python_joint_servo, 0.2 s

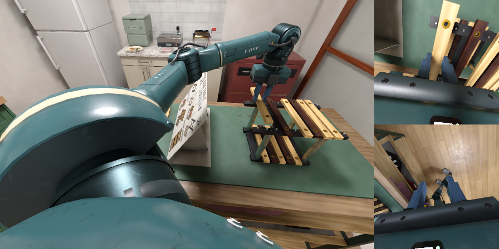R joints 139 75 -124 107 -74 99 -103, 388 -391 321, 0 1 -100, -73 -68 0, 46. L joints 87 42 -74 65 -98 102 74, 572 327 254, -1 0 -100, 79 -62 -1, 23. Torso joints 475. Base. Head 57 43. Camera 75 69 568, 40 62 -68, 84 -54 0
right.servo_j([2.423, 1.302, -2.169, 1.868, -1.297, 1.732, -1.800])
right.gripper.move(0.046)
left.servo_j([1.524, 0.729, -1.297, 1.137, -1.703, 1.783, 1.297])
left.gripper.move(0.023)
torso.move(0.475)
base.move(0.000, 0.000, 0.000)
head.move(0.999, 0.750)

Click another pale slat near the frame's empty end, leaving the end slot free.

right.servo_j([2.424, 1.302, -2.168, 1.870, -1.296, 1.732, -1.799])
left.servo_j([1.516, 0.686, -1.302, 1.108, -1.712, 1.764, 1.309])
left.gripper.move(0.000)
head.move(0.997, 0.749)
